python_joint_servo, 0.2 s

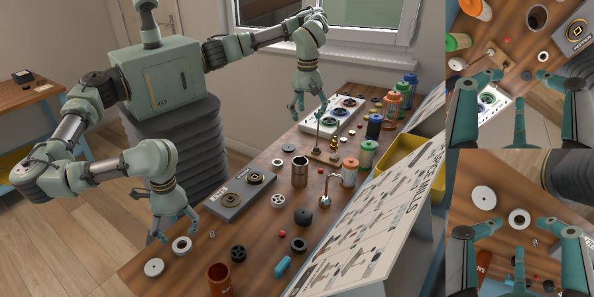R joints 78 42 -78 108 -138 119 99, 474 -203 77, 0 -1 -100, -27 96 -1, 65, tips 0 -41 146, 35 20 147, -35 20 147. L joints 113 62 -101 117 -114 114 -74, 415 320 203, 0 -1 -100, -1 -100 1, 63, tips 0 39 146, 34 -20 146, -34 -20 146. Torso joints 323. Base. Camera 1023 -326 680, -73 39 -56, 54 84 -11
right.servo_j([1.354, 0.733, -1.367, 1.889, -2.414, 2.074, 1.728])
right.gripper.move(0.065)
right.move_thumb(0.000, -0.041, 0.146)
right.move_index(0.035, 0.020, 0.147)
right.move_middle(-0.035, 0.020, 0.147)
left.servo_j([1.973, 1.089, -1.771, 2.037, -1.990, 1.983, -1.300])
left.gripper.move(0.063)
left.move_thumb(0.000, 0.039, 0.146)
left.move_index(0.034, -0.020, 0.146)
left.move_middle(-0.034, -0.020, 0.146)
torso.move(0.323)
base.move(0.000, 0.000, 0.000)

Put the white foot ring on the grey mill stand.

right.servo_j([1.322, 0.724, -1.371, 1.878, -2.432, 2.045, 1.738])
left.servo_j([2.052, 1.165, -1.814, 1.944, -2.030, 2.075, -1.407])
left.move_thumb(0.000, 0.040, 0.146)
